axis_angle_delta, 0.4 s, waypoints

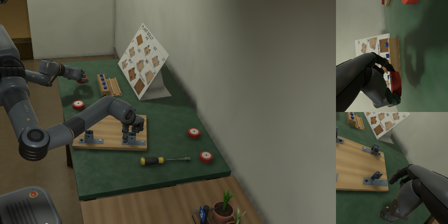R 490 -374 944, -1 0 -100, 87 50 0, 43, tips 16 6 123, 27 86 125, 6 44 74, -13 40 66. L 516 276 854, 61 50 -61, -69 71 -11, 32, tips 11 -13 123, 26 -79 125, 6 -44 68, -13 -40 60. Base. Camera -148 -1535 2022, 47 67 -58, 85 -52 9

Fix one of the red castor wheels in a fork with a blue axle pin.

right gripper: 4.3; thumb: 0.0 0.0 0.0; index: 0.0 0.0 0.0; middle: 0.0 0.0 -0.1; ring: 0.0 0.0 0.0
left position: -0.1 -0.1 1.7; rotation: 0.89 -0.25 0.38 0.1; gripper: 1.7; thumb: 1.2 -4.4 -1.3; index: -0.4 4.2 -1.6; middle: 0.0 0.0 -0.3; ring: 0.0 -0.1 -0.2
base: 0.0 0.0 0.0
